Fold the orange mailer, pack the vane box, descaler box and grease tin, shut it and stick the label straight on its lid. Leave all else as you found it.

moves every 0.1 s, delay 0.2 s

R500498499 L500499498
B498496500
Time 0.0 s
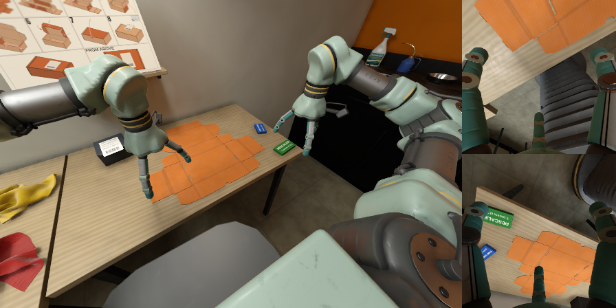C544 R558582360500600500413500451142t500418647i571541647m429541647e611546321 L447584324500600500587500549142t500582647i571459647m429459647e395530276 E471544

B493486502
R501499498 B485471504
B479458505
L507497499 B474450505
B473447506
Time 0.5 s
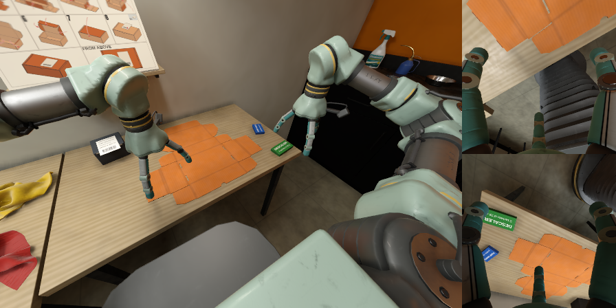C544 R559582360501600500413501451142t500418647i571541647m429541647e614546320 L448585323501600500587499549142t500582647i571459647m429459647e398529277 E471544

B474449506
B477456506
B483467504
B490481502
B500490501
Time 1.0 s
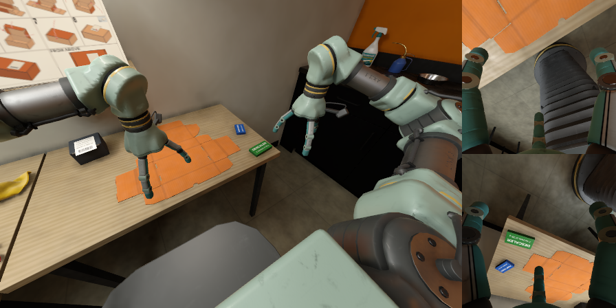C544 R557582360499600500413499451142t500418647i571541647m429541647e609546321 L446584323500600500587501549142t500582647i571459647m429459647e393530276 E471544

B511489502
B523480505
B533470506
B540462508
B543458508
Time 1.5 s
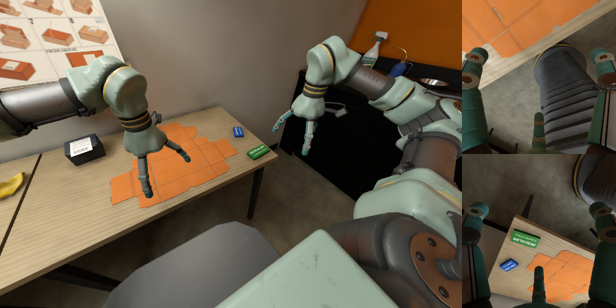C543 R558582361500600500413500451142t500418647i571541647m429541647e613546323 L447585325501600500587499549142t500582647i571459647m429459647e397530279 E471544

B541459508
B536465507
L497497494 B527474506
B516486503
hold
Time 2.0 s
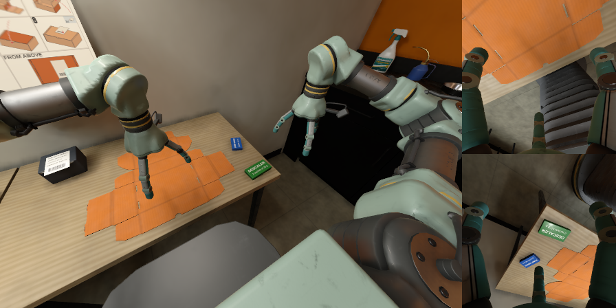C544 R557583359500600499413499451142t500418647i571541647m429541647e611546319 L447585322500600499587501549142t500582647i571459647m429459647e394529274 E471544

hold
hold
hold
hold
hold
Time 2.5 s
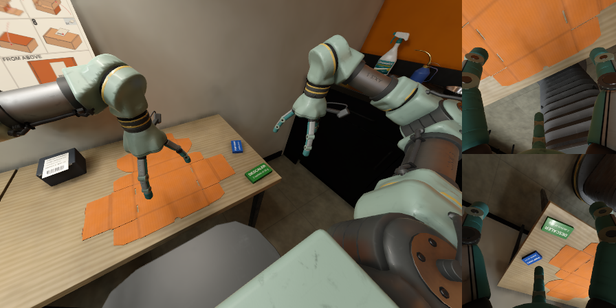C544 R558582360500600500413500451142t500418647i571541647m429541647e612546322 L447584324500600500587500549142t500582647i571459647m429459647e395530277 E471544

hold
hold
hold
hold
hold
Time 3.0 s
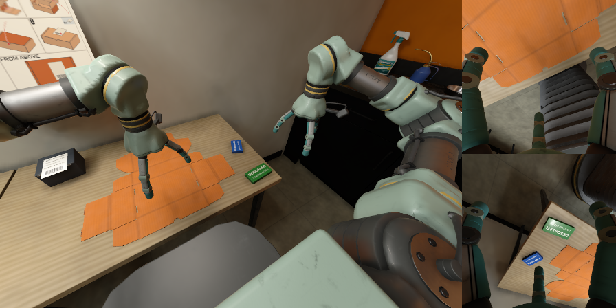C544 R558582360500600500413500451142t500418647i571541647m429541647e612546321 L447584324500600500587500549142t500582647i571459647m429459647e395530276 E471544

E502500
E519504
E548511
E580518
E600522
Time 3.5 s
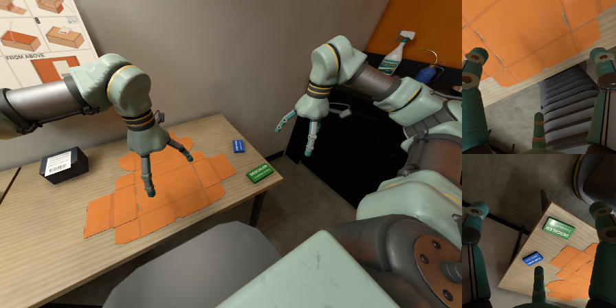C544 R565582356500600500410500456142t500418647i571541647m429541647e617546314 L453584327500600500590500544142t500582647i571459647m429459647e398529283 E474544

E598521
E574516
hold
hold
hold
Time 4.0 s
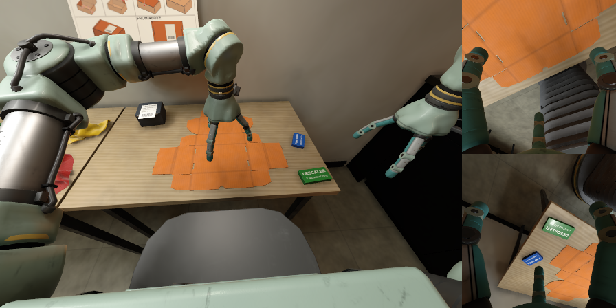C550 R612580319500600500400500497142t500418647i571541647m429541647e641544259 L497582338500600500600500503142t500582647i571459647m429459647e429527321 E499550

hold
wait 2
R496499502500500501500t500501500i499500500m501500500 L497499500500497500500t500499500i499501500m501500500
R479502517500500505500t500509500i492496500m508496500 L490501506500485500500t500491500i492505500m508505500
R460505534500500510500t500512500i490494500m510494500 L482502512500470500500t500488500i490506500m510506500
R444509549500500513500t500511500i491494500m509494500 L475504518500457500500t500489500i490505500m510506500
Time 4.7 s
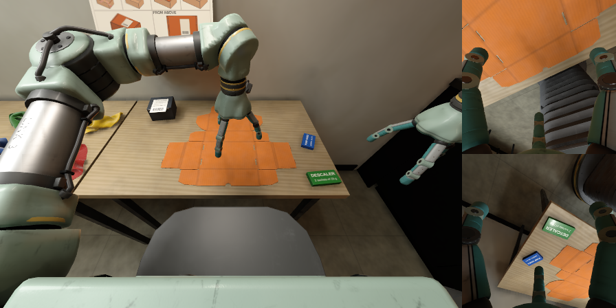C550 R613580317499600500400499500142t500419647i570541647m430541647e641544257 L499582339500600500600500502142t500581647i570460647m430459647e430528323 E500550

R435510556500500516500t500508499i491495499m509495499 L471505521500451500500t500492500i491505500m509505500
R433511558501500517500t500506500i491495500m509495500 L471505522500448500500t500494500i490505500m510506500
R433511558501500517500t500505500i491495500m509495500 L471505522501448500500t500495500i490506500m510506500
R433512558501500517500t500506500i490494500m510494500 L471505521501448500500t500495500i491506500m510505500
R433512558501501517500t500507500i490494500m510494500 L471504521501448500500t500493500i490506500m510505500
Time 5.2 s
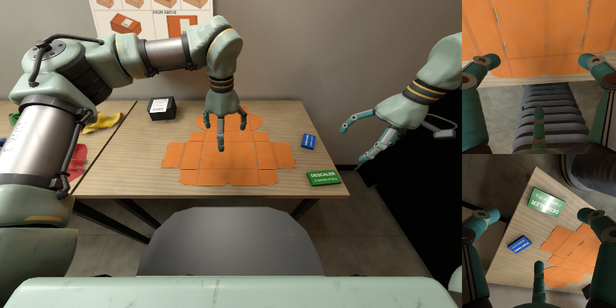C550 R592584335482598499402482499112t500435647i554532647m446532647e634546278 L490584346500600499583500555111t500565647i554468647m446469647e424531322 E500550

R432512559501501517500t500508500i490494500m510494500 L471505521500448500500t500492500i490506500m510506500e485517499
R432511559501501517500t500508500i496498500m504498500 L470505522500448500500t500492500i491505500m508505500
R432511559501500517500t500508500i496498500m504498500 L470505522498449499500t500492500i496502500m504503500
R433512558501500518500t500508500i496498500m504498500 L470505522496449497500t500491500i497501500m503502500
R437515556501500517500t500508500 L471505521492450494500t500491500m501501500
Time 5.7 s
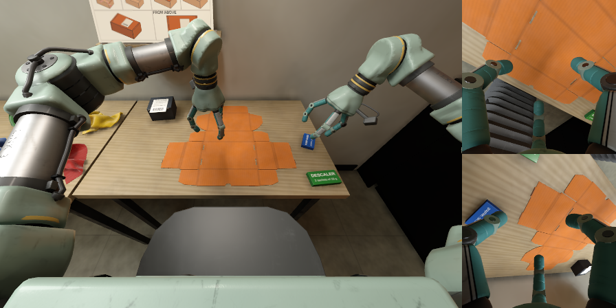C550 R566589358461592499408461500086t500445647i543525647m457525647e618553299 L480587354500600500529500596083t500555647i541477647m459476647e417537321 E500550

R443520552501501517500t500506499i488493498m512493498 L471505521489451490500t500498500i493504499m507504499
R459532543501501516500t500502500i499499500m501499500 L470505521486452488500t500488498i481511495m519511495
R475545534501501516500t500501500 L470505521486453486500t500498500i501500500m499499500
R489554526501501515500 L470505521485453485500
R496556521501501514500 L471505521485453485500
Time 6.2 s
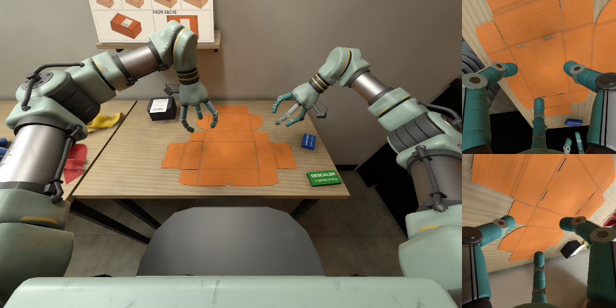C550 R544597378441581499419441500069t500454646i535520646m465520646e600562313 L469589362513599491465513593057t500542646i529483645m471483645e411544319 E500550

R499542514501501510500 L471505520485453485500t500502500
R499525507501500506500 L471505520485453485500
L471506519485453485500
L471507519486453485500
L474511519486457485500
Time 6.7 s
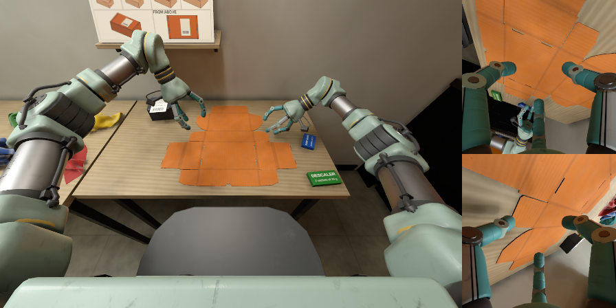C550 R542613385430571499429430500073t500455647i538522647m462522647e593571315 L459591371540591488424540551074t500545647i539478647m461477647e403554316 E500550

L478518519488464485500e493535492
L487531519491476486500e503534496
L494543519495487486500e513535500
L500551520498495486500
L502552519500498487500
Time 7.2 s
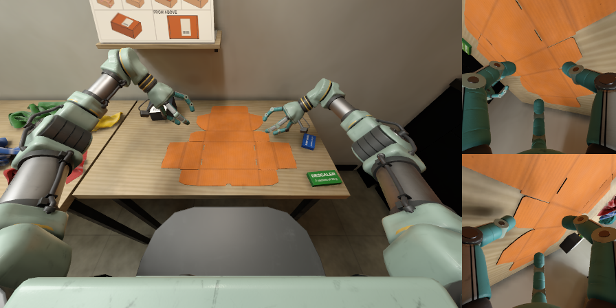C550 R542614385429571500429429500074t500455647i538522647m462522647e593571315 L451598379560580499420560503074t500545647i539478647m461477647e400567313 E500550

R500498498 L503539513501499490500
L502523506
hold
hold
L500499498
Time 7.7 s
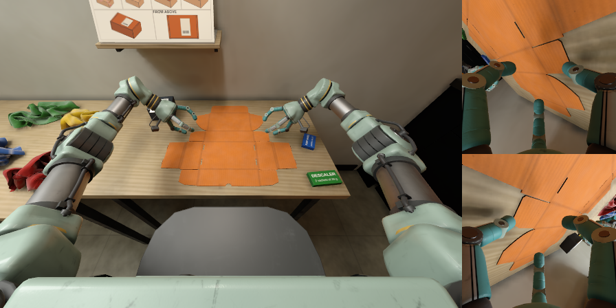C550 R542614385429571500429429500074t500455647i538522647m462522647e593571315 L452613385571571500429571500074t500545647i539478647m461477647e406574314 E500550

hold
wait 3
R500498497 L500498497
R499497497 L500497496
R500497497 L500497496
R499497497 L501497496
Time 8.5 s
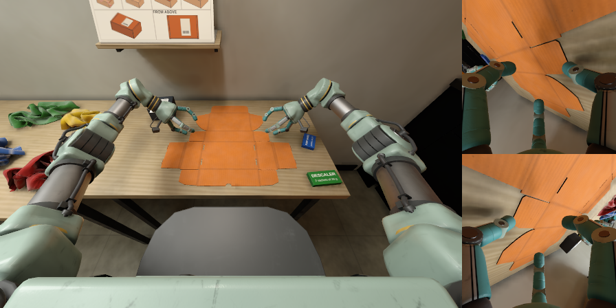C550 R542614385429571500429429500074t500455647i538522647m462522647e593571315 L452614385571570500430571500074t500545647i539478647m461477647e406574314 E500550

hold
hold
hold
R500499498 L500499498
R499504498 L500504498
R497509499 L501509499
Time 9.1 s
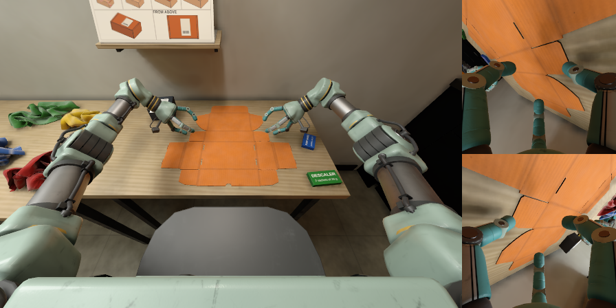C550 R542613385429571500429429500074t500455647i538522647m462522647e593571315 L452613385571570500430571500074t500545647i539478647m461477647e405574313 E500550

R495514499 L502514499
R495515499 L502514499
R496511499 L501511499
hold
hold
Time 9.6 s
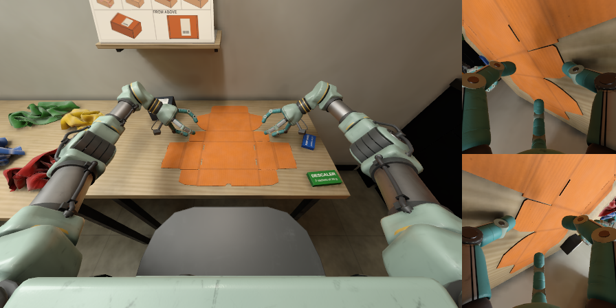C550 R541617385429571499429429500074t500455647i538522647m462522647e592573315 L452617385571570500430571500074t500545647i539478647m461477647e406576314 E500550

R499501498
Lt500503501
Rt500497501 Lt500504501
hold
Lt500505501
Rt500496501 L502500498t500506501
R497499498 L503498498
R495497498t500495501 L505497498t500506500
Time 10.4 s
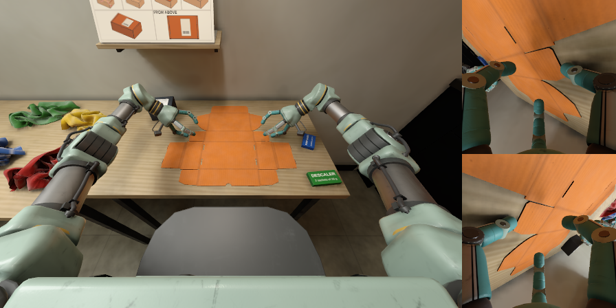C550 R541618386430571500429430500072t500457646i538522647m462522647e591573315 L452618385571571501429571500073t500543646i539478647m461477647e407576314 E500550

R491497498 L509497498t500506500
R488498498 L512498498
R486498498t500496500 L514498497
R485498498t500497500 L514498497
R489495498 L511495497
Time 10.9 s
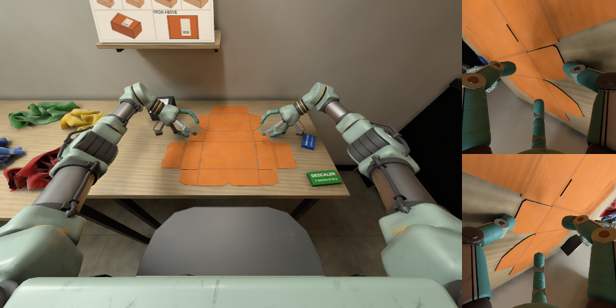C550 R538617386430571500429430500074t500454647i538522647m462522647e591573315 L454617385571571500429571500075t500547646i539478647m461477647e407576314 E500550

R491491498t500499500 L509491498t500500501
R492486498t500502500 L508486498t500497501
R492480498t500504500 L508480498t500495501
R489473497t500507500 L512473497t500492500
R483469497t500510500 L517470497t500489500
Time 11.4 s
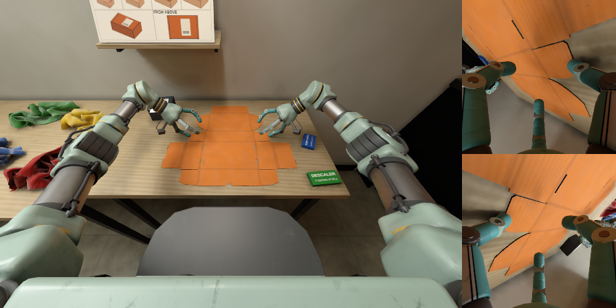C550 R536615385430572500428430500078t500447647i538522647m462522647e591572316 L457615385570571501429570500080t500554647i539478647m461477647e407575314 E500550

R474469497t500511500 L525469497t500487499
R466471497t500513499 L533472497t500485499
R458478497t500515499 L542478497t500484499
R452487497t500514499 L547487497499501497500t500486499
R452499498499500504500t500506500 L548499498499501496500
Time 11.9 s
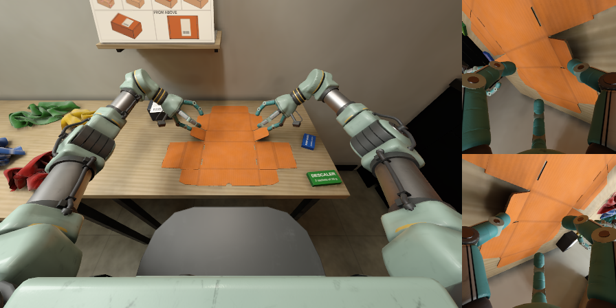C550 R530604386431573501427431500075t500452646i538522647m462522647e589567318 L462603386569572502428569500075t500546646i539478647m461477647e408571317 E500550

R456507498500500505500t500498502 L543506498499500495500t500503501
R462517498500500507500t500494502 L538516498500500494500t500507502
R468526498500500508500t500491502 L533526497500500492500t500509502
R475535498500500509500t500488502 L526535498500500491500t500512502
R481538498500501509500t500486502 L520539498499499491500t500515503
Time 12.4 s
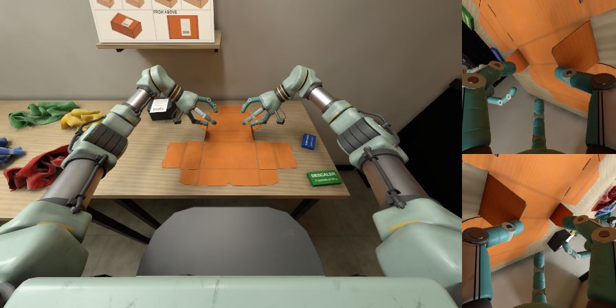C550 R513604386427569500431427499065t500468645i539522647m461522647e581571320 L479604385573569500431573501066t500533645i539478647m461477647e416575318 E500550

R486527498t500491501 L513527498500499493500t500510501
R493513498t500493501 L507512497t500507501
R501487498500500499500 L499488497500500501500t500504500
R506468496500500495500t500496500 L493468496500500505500e497483506
R515455488500500493500 L485455489500500508500
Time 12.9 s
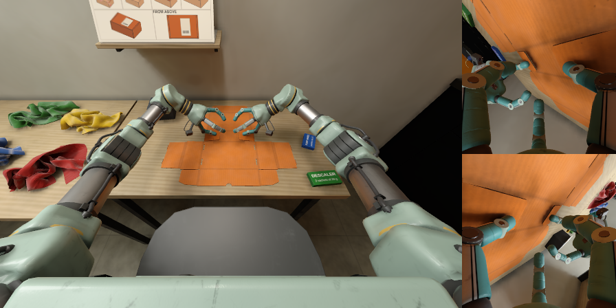C550 R507614385422562500438422500074t500454647i539522647m461522647e578578319 L485614385579562500438579500075t500546647i539478647m461477647e419582317 E500550

R523451477500500492500 L477450477500500508500t500501500
R529455464500500493500t500502500 L471455464500500507500t500497500
R533462455500500494500t500504500 L467462456500500506500t500496500
R535477448 L465478449
R536493444 L464493444
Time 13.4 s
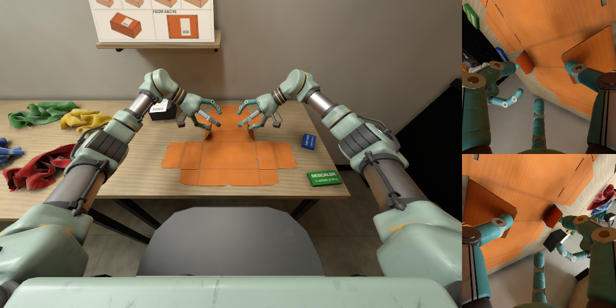C550 R514599379427569500431427500076t500452647i539522647m461522647e592570316 L478599378573569501431573500076t500548647i539478647m461477647e407576314 E500550

R536505440 L464505441
R535509439e548517458 L464510439
R535511438 L464511439
R535512439 L464512439
R532518441 L468518441
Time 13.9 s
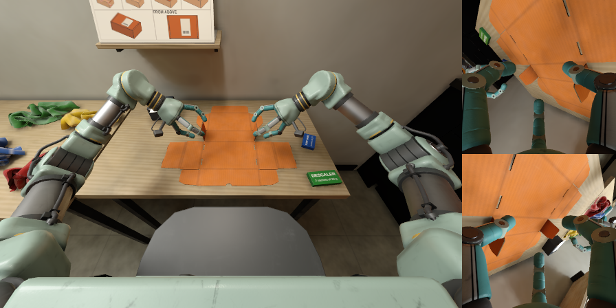C550 R528598358429571501429429500074t500455647i539522647m461522647e613574301 L465598358571571501429571500075t500546647i539478647m461477647e387582299 E500550

R527526443 L473526443
R521535447 L479536446e473519449
R515540452 L484540451
R509532465 L490532465
L495519479
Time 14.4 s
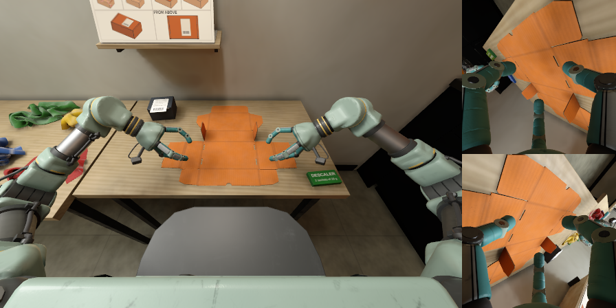C550 R539607337429571501429429500074t500455647i539522647m461522647e627578282 L453607336571571501429571500075t500546647i539478647m461477647e374588279 E500550

R502507491
hold
hold
hold
hold
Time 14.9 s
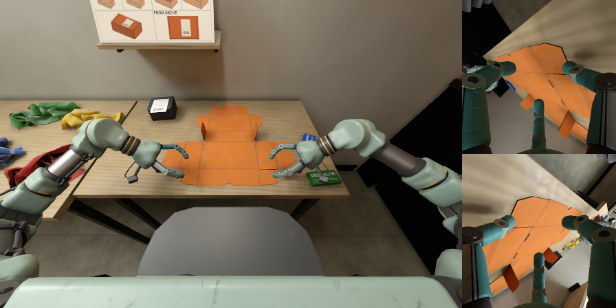C550 R541614330429571500429429500074t500455647i539522647m461522647e629580277 L452614330571570500430571500075t500546647i539478647m461477647e372590273 E500550

hold
R500499499 L500499500
R500500500
hold
L500499500
R500499499
hold
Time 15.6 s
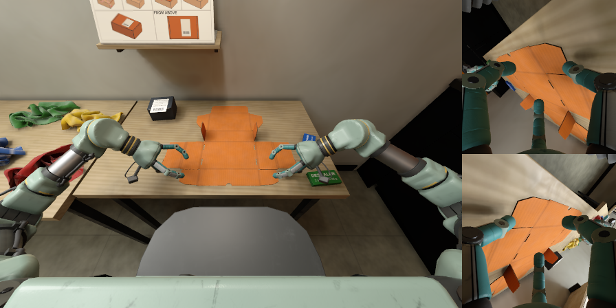C550 R541614330429571500429429500074t500455647i539522647m461522647e629580277 L452614330571571500429571500075t500546647i539478647m461477647e372590273 E500550

hold
R499502499 L501503499
R498506499 L503506499
R496510499 L504510499
R495510499 L506510499
R492508499 L508508499
R490504500 L511504499
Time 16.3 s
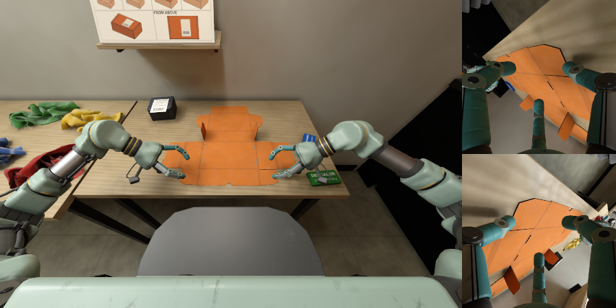C550 R540616330429571500429429500074t500455647i539522647m461522647e628581277 L453616330571570500430571500075t500546647i539478647m461477647e372592273 E500550

R487501500 L513501499
R487498499 L513499499
R489495499 L511495499
R491491499 L509491499t500498500
R492486499t500504500 L508486499
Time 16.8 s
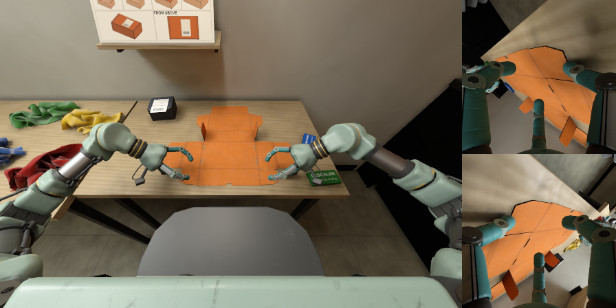C550 R537617331430571501429430500075t500453647i539522647m461522647e627582280 L456617330570571501429570500076t500547647i539478647m461477647e374593276 E500550

R492480499t500507500 L508480499t500493499
R488474498t500510500 L511474498t500490499
R483471497t500511499 L516471497t500488499
R475471498500499502500t500513499 L525471497t500486499
R467473498t500515499 L533473498t500485499
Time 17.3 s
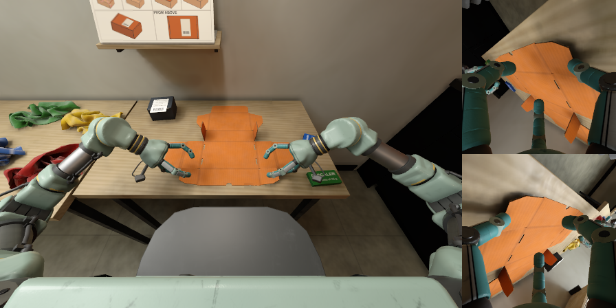C550 R535611330431572501428431500079t500447647i539522647m461522647e626580282 L458611330570572501428570499079t500553647i539478647m461477647e375590279 E500550

R459479498t500516499 L541479498t500485499
R453487498t500514499 L546488498t500488500
R453499498499500505500 L545498498499501496500
R456506498500500505500t500496502 L543506498500500495500t500504502
R462516498500500507500t500493503 L538516498500500493500t500508503
